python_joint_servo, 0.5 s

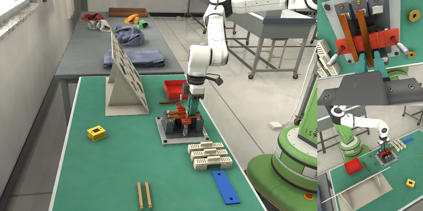R joints 58 81 -116 109 71 -69 78, 802 -97 93, 0 -1 -100, -37 -93 1, 19. Torso joints 524. Base. Camera 1409 638 639, -46 -74 -49, -86 50 4
arm.servo_j([1.016, 1.407, -2.032, 1.898, 1.242, -1.203, 1.361])
arm.gripper.move(0.019)
torso.move(0.524)
base.move(0.000, 0.000, 0.000)

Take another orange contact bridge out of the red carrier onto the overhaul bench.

arm.gripper.move(0.000)
